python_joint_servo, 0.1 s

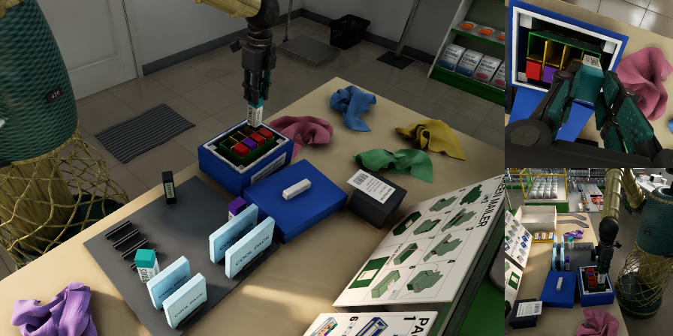R joints 135 -4 40 81 -28 -63 74, 773 149 237, 1 0 -100, 46 89 0, 27. Torso joints 598. Base. Camera 968 -676 756, -16 70 -69, 96 28 6
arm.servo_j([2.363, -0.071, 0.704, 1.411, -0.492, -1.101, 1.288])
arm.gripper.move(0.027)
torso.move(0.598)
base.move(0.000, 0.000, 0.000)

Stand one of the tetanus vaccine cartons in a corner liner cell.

arm.servo_j([2.362, -0.071, 0.704, 1.411, -0.492, -1.100, 1.288])
arm.gripper.move(0.021)
